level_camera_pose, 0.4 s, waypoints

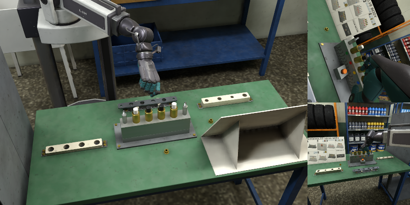R -38 863 996, -29 94 -18, 53 0 -85, 25, tips 16 18 107, 16 79 105, 6 37 87, -9 31 79, -18 32 70. Base. Camera 1014, -1 68 74, 100 1 0
R491716499471594482553500415025t500500500i500500500m500500500r500500500l500500500 B500500500

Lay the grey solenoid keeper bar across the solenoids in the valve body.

R489731518465593490526499403025m500500499r500500499
